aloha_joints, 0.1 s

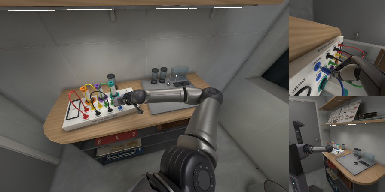R joints 125 82 50 127 -124 -32 -18, 510 -211 962, 68 -28 -68, 39 92 1, 0, tips 13 35 105, 14 44 106, 5 38 53, -8 36 47. Torso joints 735. Base. Head -43 45. Camera 110 -57 1411, 52 -48 -70, -68 -74 0
[2.180, 1.423, 0.870, 2.220, -2.170, -0.559, -0.319, 0.00, 0.013, 0.035, 0.105, 0.014, 0.044, 0.106, 0.005, 0.038, 0.053, -0.008, 0.036, 0.047, 0.735, 0.000, 0.000, 0.000, -0.742, 0.780]

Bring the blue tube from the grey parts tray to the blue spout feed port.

[2.180, 1.424, 0.871, 2.220, -2.169, -0.561, -0.321, 0.00, 0.021, 0.081, 0.072, 0.025, 0.001, 0.069, 0.006, 0.038, 0.053, -0.008, 0.036, 0.047, 0.735, 0.000, 0.000, 0.000, -0.741, 0.779]
